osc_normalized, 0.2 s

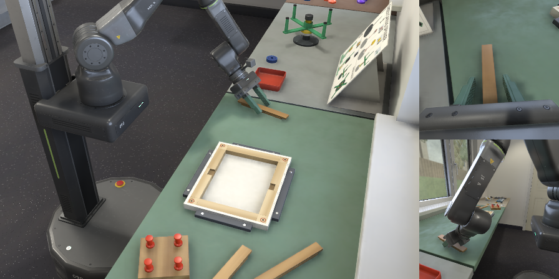R 561 228 17, 73 -19 -66, -25 -97 0, 50. Base. Camera 858 -1033 856, -29 74 -61, 93 36 -1

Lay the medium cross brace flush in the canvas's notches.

[-0.001, 0.002, 0.000, 0.000, 0.000, 0.000, 0.81, 0.000, 0.000, 0.000]
